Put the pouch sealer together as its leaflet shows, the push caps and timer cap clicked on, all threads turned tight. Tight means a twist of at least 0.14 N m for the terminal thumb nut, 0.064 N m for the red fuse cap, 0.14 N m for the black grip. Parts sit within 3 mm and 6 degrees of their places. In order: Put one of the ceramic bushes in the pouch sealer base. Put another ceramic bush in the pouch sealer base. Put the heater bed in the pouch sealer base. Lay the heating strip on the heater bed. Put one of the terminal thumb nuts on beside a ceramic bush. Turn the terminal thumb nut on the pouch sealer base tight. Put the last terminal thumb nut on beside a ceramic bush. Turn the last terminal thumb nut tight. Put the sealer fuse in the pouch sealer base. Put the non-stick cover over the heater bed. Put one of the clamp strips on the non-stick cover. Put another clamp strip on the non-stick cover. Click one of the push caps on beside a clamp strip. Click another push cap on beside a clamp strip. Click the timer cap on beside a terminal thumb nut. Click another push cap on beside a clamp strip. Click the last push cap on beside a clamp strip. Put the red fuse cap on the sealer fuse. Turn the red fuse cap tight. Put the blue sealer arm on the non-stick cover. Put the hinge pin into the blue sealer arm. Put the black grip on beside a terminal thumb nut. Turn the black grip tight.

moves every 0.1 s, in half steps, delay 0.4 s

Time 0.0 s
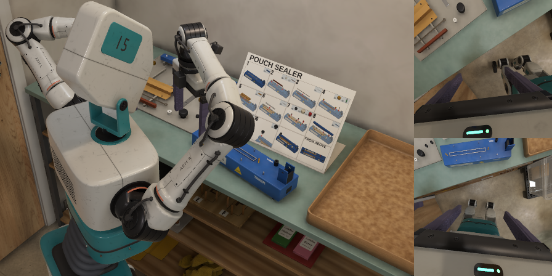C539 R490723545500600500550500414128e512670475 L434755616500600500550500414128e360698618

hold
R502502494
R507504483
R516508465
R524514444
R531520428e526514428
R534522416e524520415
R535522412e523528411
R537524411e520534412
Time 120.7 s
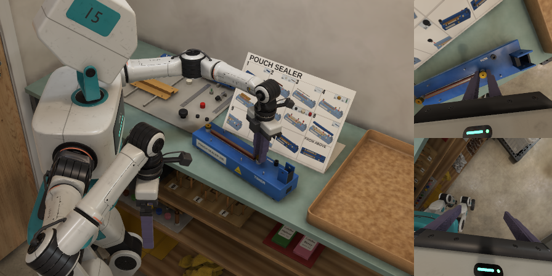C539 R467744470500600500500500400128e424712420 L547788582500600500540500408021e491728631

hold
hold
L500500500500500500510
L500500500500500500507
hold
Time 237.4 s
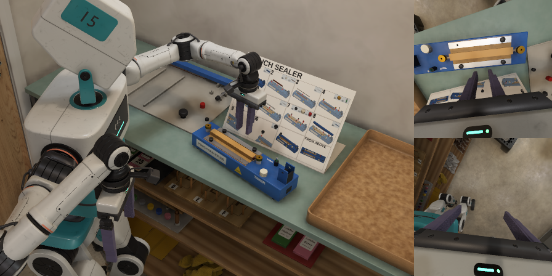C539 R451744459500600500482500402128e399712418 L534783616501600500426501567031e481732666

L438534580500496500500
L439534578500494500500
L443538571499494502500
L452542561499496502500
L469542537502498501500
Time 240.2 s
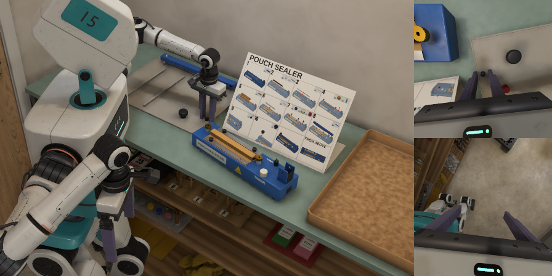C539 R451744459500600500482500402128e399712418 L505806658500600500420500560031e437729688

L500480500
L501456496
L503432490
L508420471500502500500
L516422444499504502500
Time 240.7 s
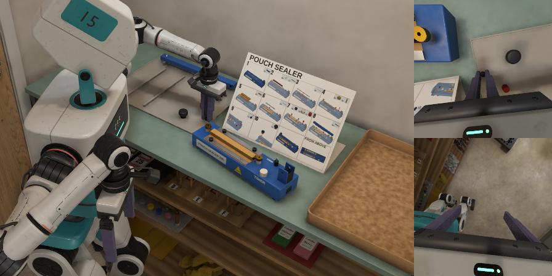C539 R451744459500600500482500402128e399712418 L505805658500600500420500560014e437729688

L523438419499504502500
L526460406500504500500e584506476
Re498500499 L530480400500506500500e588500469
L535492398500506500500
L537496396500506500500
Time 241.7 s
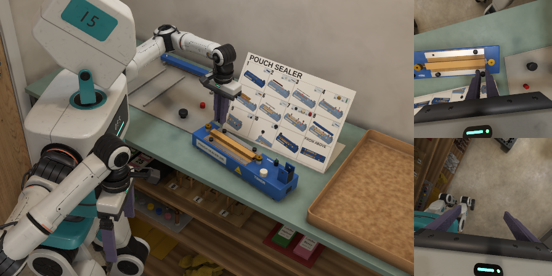C539 R451744459500600500482500402128e398712418 L516781621500600501424499565014e467731678

L544504411499506498500e556494426
L535518427e540502439
L524526453499502498500e523506461
L511524482
L502518499498502499500
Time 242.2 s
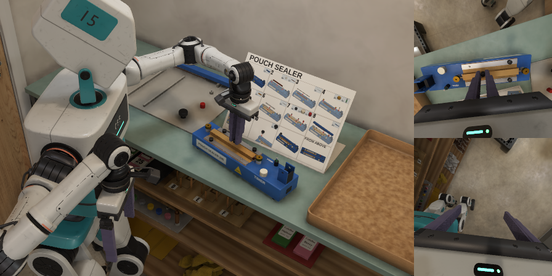C539 R451744459500600500482500402128e398712418 L529781593499600500427499569014e489731657

L499514502
L500510500
hold
hold
hold
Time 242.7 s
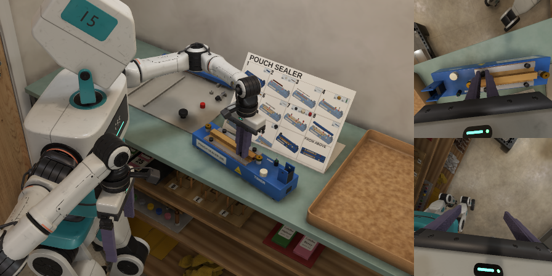C539 R451744459500600500482500402128e398712418 L533786585500600500429500570014e494732648

L500506500
L500512500
L500516500
L500514500
hold
L500502500
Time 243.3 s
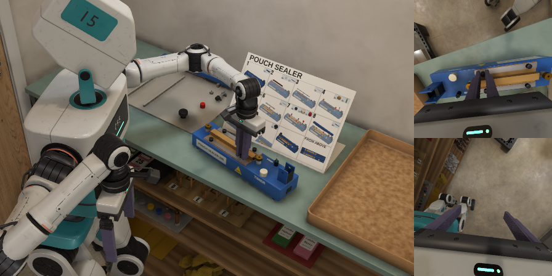C539 R451744459500600500482500402128e398712418 L533788585500600500429500570014e494733648

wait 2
L500506500
L500510500
L500512500
L500516500
hold
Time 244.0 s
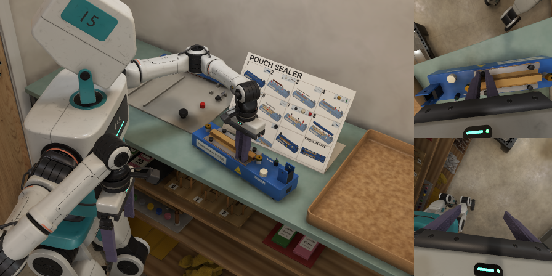C539 R451744459500600500482500402128e398712418 L533791585500600500429500570014e494734648

hold
L500504500
L500496500
L500494500
L500492500
hold
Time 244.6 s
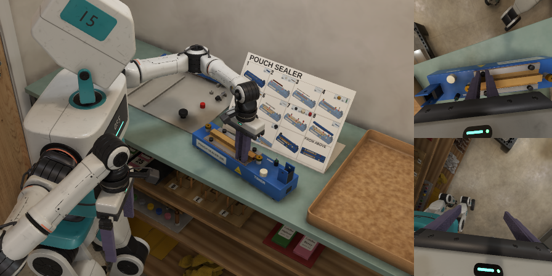C539 R450744459500600500482500402128e398712418 L533791585500600500429500570014e494734648

hold
L500492500500500500523
hold
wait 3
L500504500
hold
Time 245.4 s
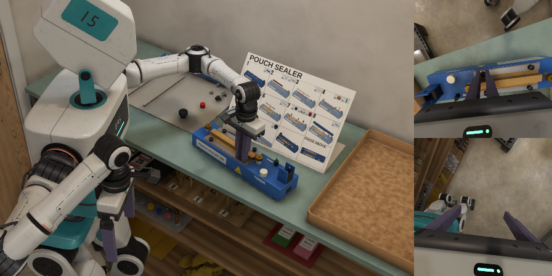C539 R451744459500600500482500402128e398712418 L533791585499600500429500570014e494734648

hold
hold
L500488500
L499474504
L492464523
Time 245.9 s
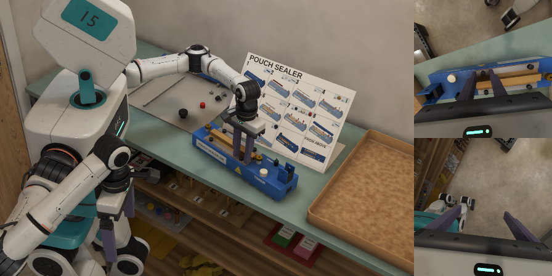C539 R451744459500600500482500402128e398712418 L533790585500600500429500570037e494733648

L485462548
L475478574
L468498593
L466506600
L466504600
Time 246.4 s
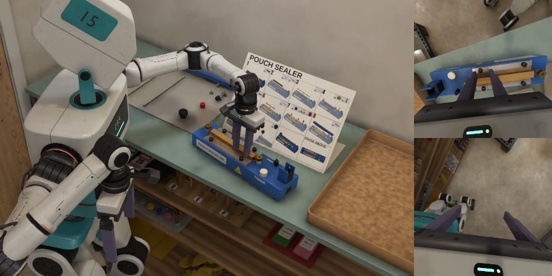C539 R451745459500600500482500402128e398712418 L532784588500600500429500570037e493732650

L466500600
L465500602502498501500
L465500602
L466500600
L466504600
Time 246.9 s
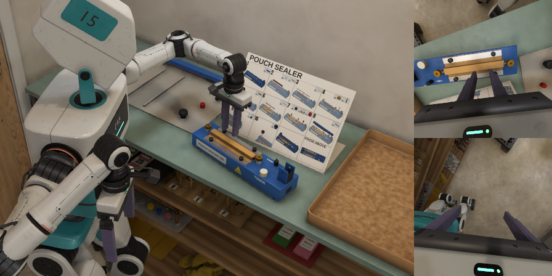C539 R451744459500600500482500402128e398712418 L523783614500600499429501570037e478732669

L466510600
L466518599
L466524599
L466526599
L469526597
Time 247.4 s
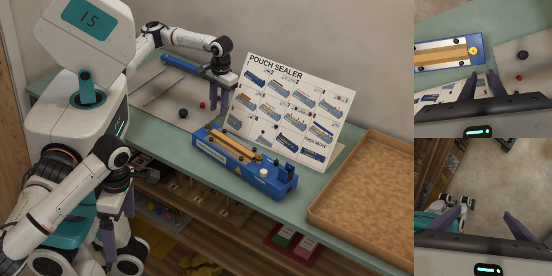C539 R451744459500600500482500402128e398712418 L513783642500600500428500570037e455731683

L468530593e440498508
L471534581
L483536553
L494536523
L498524506
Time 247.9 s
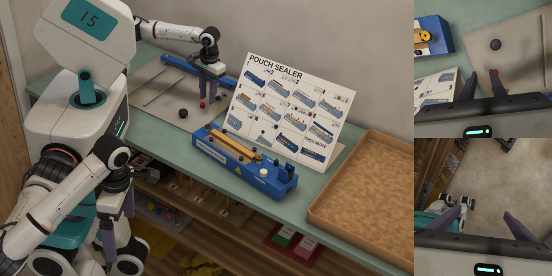C539 R451744459500600500482500402128e398712418 L504790669500600500428500570037e433728689

L499514502
hold
hold
hold
L501510498
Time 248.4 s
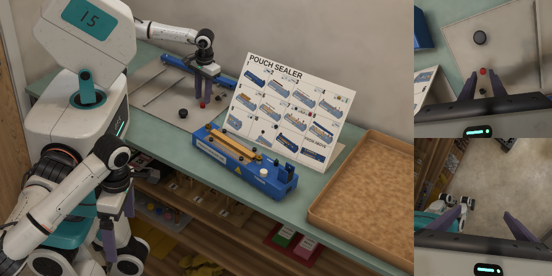C539 R451744459500600500482500402128e398712418 L500799679500600500428500570037e426728689

L501520498
L500524500
L500524500
L500520500
L500512500
